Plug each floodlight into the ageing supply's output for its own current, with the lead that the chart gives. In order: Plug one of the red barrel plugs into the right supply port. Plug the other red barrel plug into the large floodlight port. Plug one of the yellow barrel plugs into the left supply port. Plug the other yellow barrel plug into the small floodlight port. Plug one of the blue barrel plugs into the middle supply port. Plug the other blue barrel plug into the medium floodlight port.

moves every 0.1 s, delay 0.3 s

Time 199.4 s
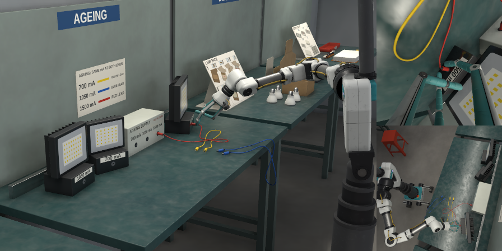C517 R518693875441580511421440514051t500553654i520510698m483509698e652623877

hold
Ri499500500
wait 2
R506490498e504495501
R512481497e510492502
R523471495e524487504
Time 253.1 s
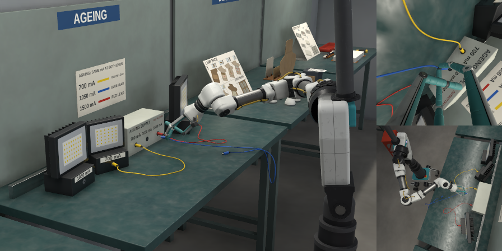C517 R481685798438573528433432530033t500553654i508500699m493503699e617626800

R488509506i512507507m490495503
R493505503i515508508
hold
Rm496495500
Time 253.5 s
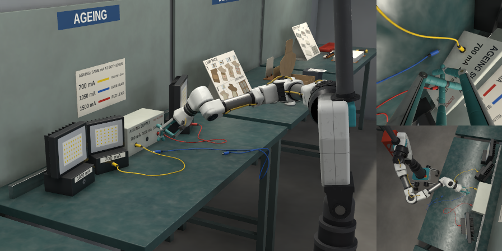C517 R473689800440574531435432535042t500553654i485492688m511504693e606630798

hold
hold
hold
hold
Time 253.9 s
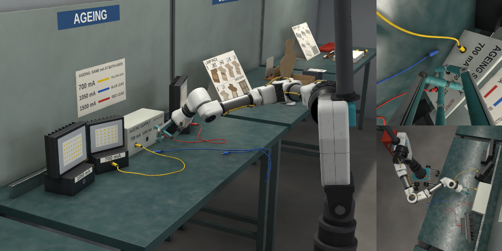C517 R471690801440573531435432535031t500553654i497494694m500506697e604630797

hold
hold
hold
hold
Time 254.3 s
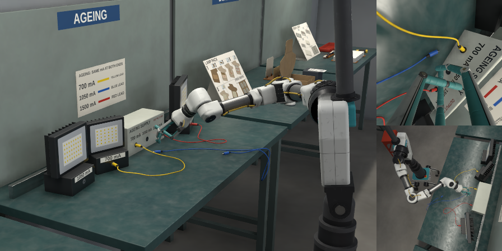C517 R471690801440573531435432535030t500553654i498495694m499506697e604630797

hold
hold
hold
hold
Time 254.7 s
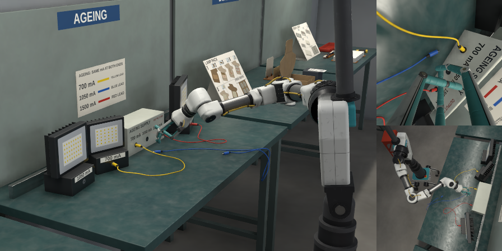C517 R471690801440573531435432535030t500553654i498495694m499506697e604630797

hold
hold
hold
hold
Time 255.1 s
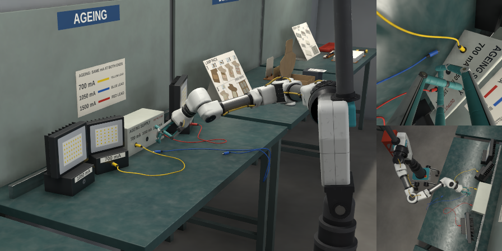C517 R471690801440573531435432535030t500553654i498495694m499506697e604630797

hold
Ri515513505m486503502
hold
Ri514512504
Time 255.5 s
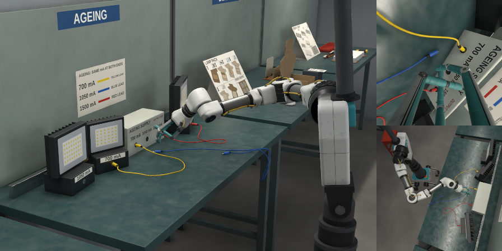C517 R471690801440573531435432535030t500553654i498495694m499506697e604630797

Ri506504501
hold
hold
hold
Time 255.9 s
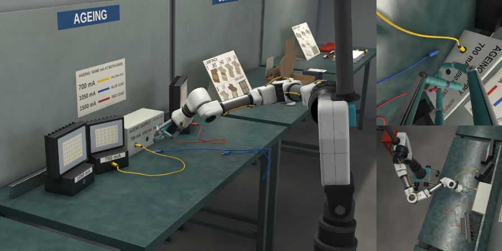C517 R471690801440573531435432535044t500553654i513508699m486509699e604630797

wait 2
R506491496
R511484493
R516478491501496501500
R518478491501491500500
R517485494500481500500
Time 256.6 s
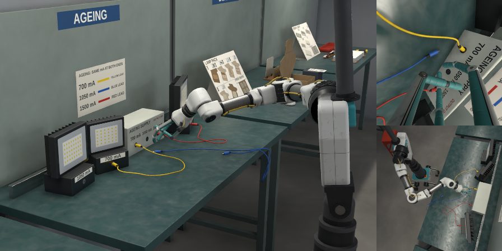C517 R471690801440573531435432535046t500553654i515509699m485509699e605630797

R515492498500472500500
R513498501500466500500
R511500502500463500500
R508499502500465501500
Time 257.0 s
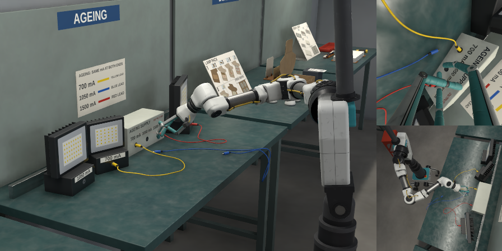C517 R476684798437573527433432529046t500553654i515509699m485509700e611627799

R506499502500469501500
R505498501500475501500
R504498500501480501500
R503498499500486500500
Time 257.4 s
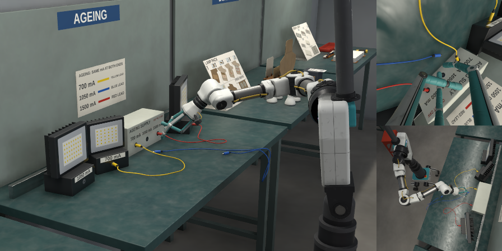C517 R479684798433574506427432506046t500553654i515509699m485509700e620624800

R502498499500490500500
hold
hold
hold
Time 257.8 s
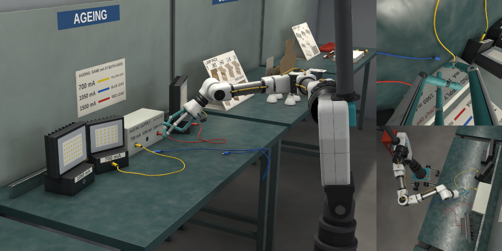C517 R480684797433573487429432486046t500553654i515509699m485509700e621622800

hold
hold
R499504498
R496511497e494502499
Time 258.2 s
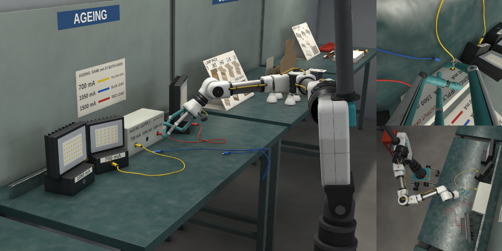C517 R480684797434573483429432482046t500553654i515509699m485509700e620622800

R493520496e488503499
R490525496
R490527496
R492527496
R495523497501500500500
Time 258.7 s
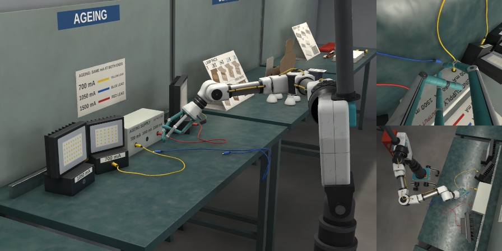C517 R479688796434573483429432482046t500553654i515509699m485509700e619622800

R497518498
R498512498
R499508498
hold
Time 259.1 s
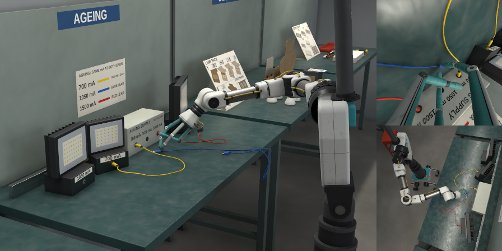C517 R476697796434573483429432482046t500553654i515509699m485509700e615625800

hold
hold
hold
Ri485491497m515491497
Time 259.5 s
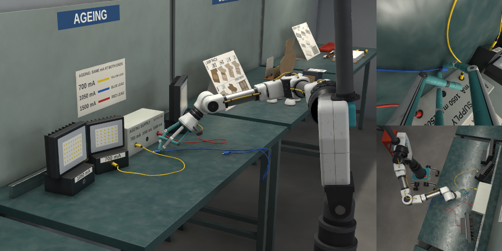C517 R476700796434573484429432482046t500553654i515509699m485509700e614626799

hold
Rm512493497
Ri485492495m516491494
Ri480490492m521490491
Ri479491490m522491490
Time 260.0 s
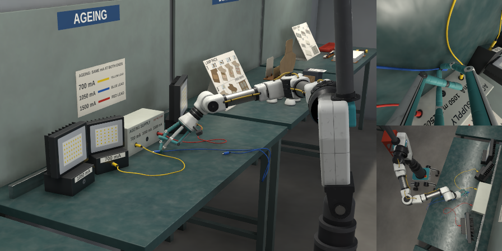C517 R476699796434573484429432482035t500553654i508504699m491504699e614626799

Ri477493490m523493490
Ri476495490m524496490
Ri475497490m526498490
hold
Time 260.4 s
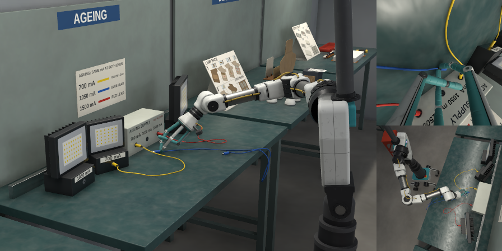C517 R475699796433573484430431482034t500553654i508502699m492502699e614626799

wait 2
R502491499
R501479498500500500500
R501465498500501500500
R501456498500503501500
R503462497500508500500
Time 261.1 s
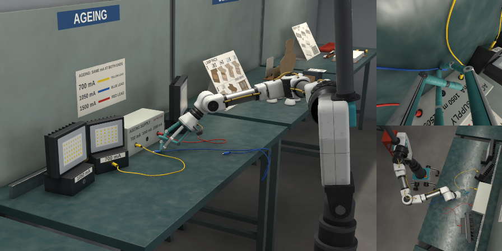C517 R476699796434573484429432482034t500553654i508503699m492503699e614626799

R504473497500515500500
R504484496500520500500
R505492496500523500500
R504495495500525500500
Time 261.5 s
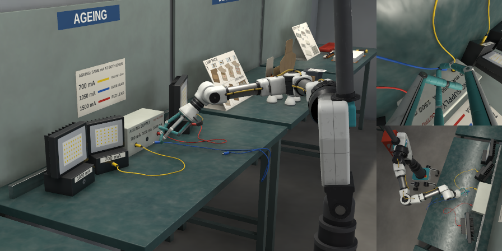C517 R476687796433573487429432485034t500553654i508503699m492503699e616623800

R504495495500526501500
R504495495500526501500
R504496495500526501500
R502496496500526501500e485505498
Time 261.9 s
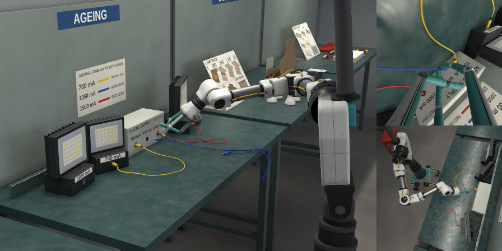C517 R477685796432574501426432500034t500553654i508503699m492503699e618624800

R501498497500525500500
R495502501500520500500
R489508505500515500500
R484512508500509501500
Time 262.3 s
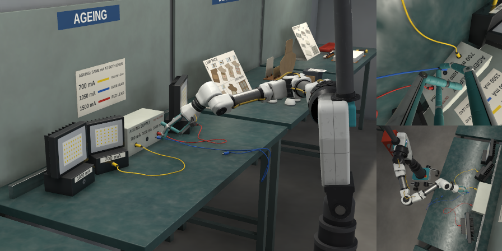C517 R478684796435573521430432523034t500553654i508503699m492503699e616626800

R483514509
R485512508
R489508506
R493504503
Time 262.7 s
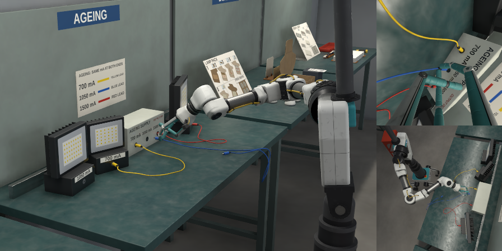C517 R475687799439573531435432534034t500553654i508503699m492503699e609628798

hold
hold
hold
hold
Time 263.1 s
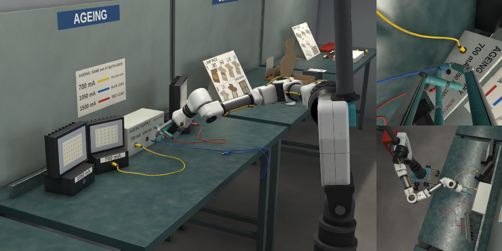C517 R471690801439573532435432534034t500553654i508503699m492503699e605630797

hold
R499498501500501500500
R498498504
R496497507500501499500
R495497509500501499500
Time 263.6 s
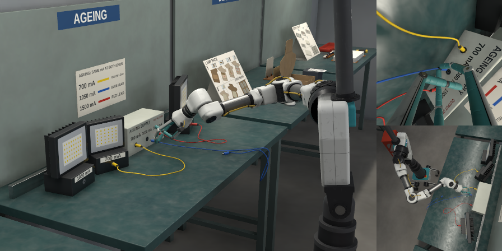C517 R471690801439573532436432534034t500553654i508503699m492503699e605630797

R495497508
R496498507
R497499505
hold
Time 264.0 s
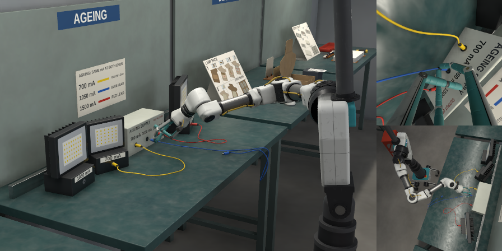C517 R470690803440573532435432535034t500553654i508503699m492503699e604630797

hold
R500499500
hold
hold
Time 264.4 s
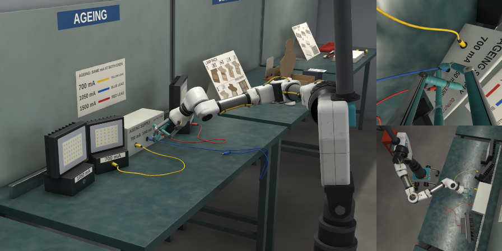C517 R469690805441574532435432535034t500553654i508503699m492503699e602630797

hold
R500499500
R499500501
R499500502
R498500502
R498500501
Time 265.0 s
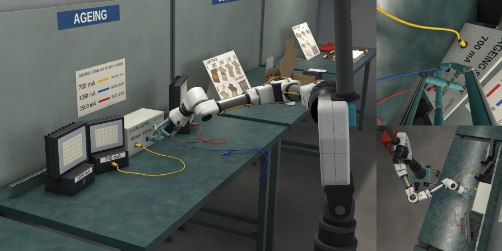C517 R469690806441574532435432535034t500553654i508503699m492503699e602630797

R498500501
R497499501
R496498502
R494497502
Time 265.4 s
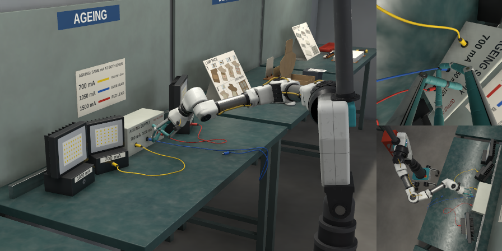C517 R468691807441574532435432535034t500553654i508502699m492503699e602630796

R493496502
R493495502
R493495502
R494496502
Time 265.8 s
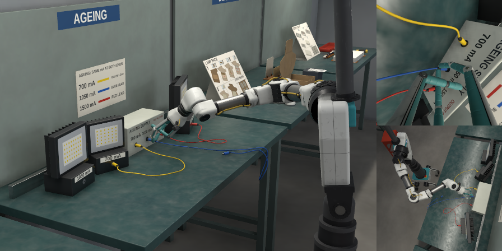C517 R467691807441574532435432535033t500553654i508500698m492501698e601631796

hold
hold
hold
hold
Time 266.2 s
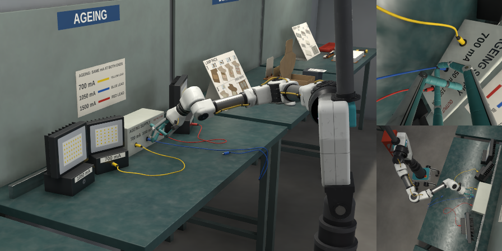C517 R466690808441574532435433535034t500553654i508497698m492498698e600631796

R496496501
R496495501
R494494502
R493494503
R492494503
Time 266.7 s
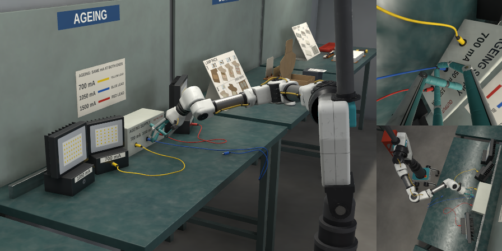C517 R466690808441574532435433535034t500553654i508496697m492497698e599631796

R491495503
R490495503
R490496503i490509499m511508499
Ri485511498m516510498
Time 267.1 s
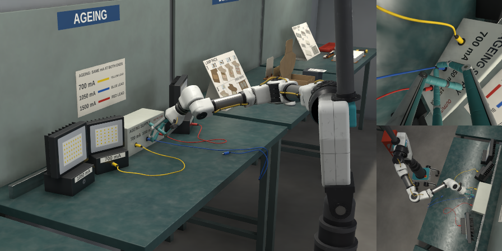C517 R465690808441574532435433535036t500553654i508494697m492494697e598631795

Ri483510497m519509497
R497497501i480508496m521507496
R500499499i478507495m523506494
R504501497i476505494m526504493
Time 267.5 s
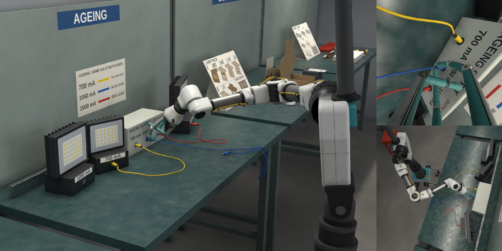C517 R464689809442574532435433536037t500553654i508493697m492493697e597631795

R506503496
R507503496
R506503496
R506502496
R506501496
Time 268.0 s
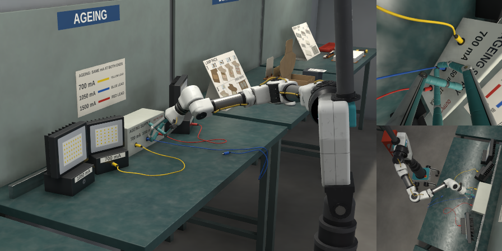C517 R464690808441574532435433535035t500553654i508496698m492496698e599631795

hold
hold
R503498497
hold
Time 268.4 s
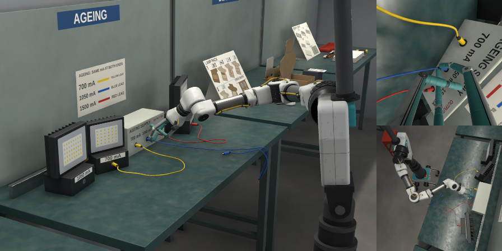C517 R466691808440574532435432535033t500553654i508502700m493502700e600631796

hold
Ri507504500m491505500
Ri512507500m489506499
Ri511506499m490505498
Ri508504500m492504500
Ri499500500m499501501
